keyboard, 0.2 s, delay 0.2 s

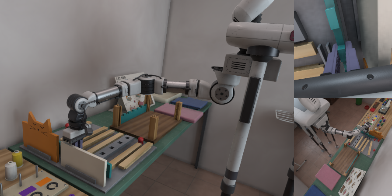R -247 499 802, 0 100 0, -48 0 -87, 12. Base. Camera 1318, 3 27 96, 99 -10 0

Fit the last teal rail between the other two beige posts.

> d20 r40 w23 i1 e5 l1 x12
